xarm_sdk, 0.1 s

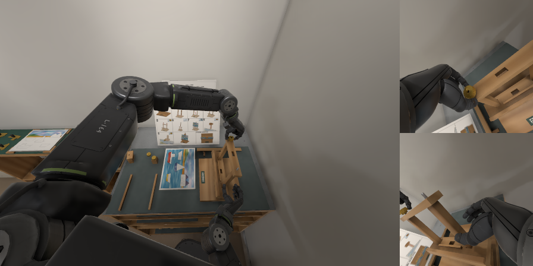R 380 -35 161, 91 36 -23, 31 -93 -21, 36, tips 13 15 105, 18 64 105, 3 63 105, -11 64 102, -23 66 92. L 563 3 262, -6 23 -97, -34 91 23, 17, tips 15 -19 104, 13 -59 105, 5 -38 53, -9 -36 47, -19 -35 43. Base. Head 17 46. Camera 130 24 723, 66 20 -72, 29 -96 0
right.set_servo_cartesian([380.0, -34.6, 160.6, -138.1, -72.1, -21.9])
right.set_gripper_position(378)
right.move_thumb(12.9, 15.0, 104.9)
right.move_index(17.8, 63.5, 105.4)
right.move_middle(3.4, 63.3, 105.1)
right.move_ring(-10.7, 63.7, 102.0)
right.move_little(-22.9, 65.8, 91.9)
left.set_servo_cartesian([562.6, 2.6, 261.9, 166.5, 1.4, -159.6])
left.set_gripper_position(177)
left.move_thumb(14.8, -18.8, 104.3)
left.move_index(13.3, -58.8, 105.3)
left.move_middle(5.5, -37.7, 52.8)
left.move_ring(-8.9, -35.8, 47.2)
left.move_little(-18.5, -35.0, 42.7)
base.move(0.0, 0.0, 0.0)
head.move(16.6, 46.2)

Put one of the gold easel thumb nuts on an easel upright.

right.set_servo_cartesian([379.9, -34.9, 160.6, -138.1, -72.0, -21.9])
right.move_thumb(13.0, 15.0, 105.0)
right.move_little(-22.9, 65.9, 91.9)
left.set_servo_cartesian([560.5, 2.0, 263.3, 169.1, 7.2, -127.8])
left.set_gripper_position(228)
left.move_thumb(12.8, -15.9, 104.3)
left.move_index(12.3, -62.8, 105.3)
left.move_middle(5.5, -35.7, 58.8)
left.move_ring(-8.9, -34.7, 52.2)
left.move_little(-18.5, -34.0, 45.7)
base.move(-0.1, 0.0, 0.0)
